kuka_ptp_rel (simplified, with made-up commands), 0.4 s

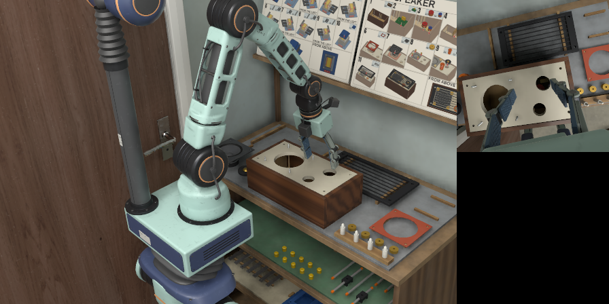R joints 8 15 6 127 2 22 -8, 470 -8 165, 26 3 -96, 8 -100 0, 88. Torso joints 379. Base. Camera -675 -999 1090, 54 67 -51, 75 -65 -7

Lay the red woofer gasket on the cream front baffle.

PTP_REL {A1 10.46, A2 5.01, A3 -1.43, A4 -9.49, A5 1.52, A6 9.36, A7 -11.88}
GRIP(47.6)
